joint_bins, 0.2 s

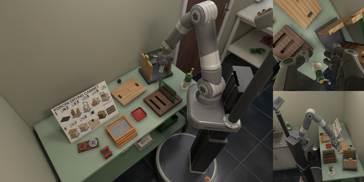R joints 52 22 0 130 -15 15 45, 342 -379 255, 12 -23 -97, -2 -97 23, 37, tips 0 -31 176, 30 29 178, 0 29 178, -30 29 178. Torso joints 982. Base. Camera 371 781 1357, 9 -63 -77, -99 -13 -1

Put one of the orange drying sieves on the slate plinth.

107 120 121 140 131 139 156 61 128 128 128 128 128 128 128 128 128 128 128 128 128 128 128 128
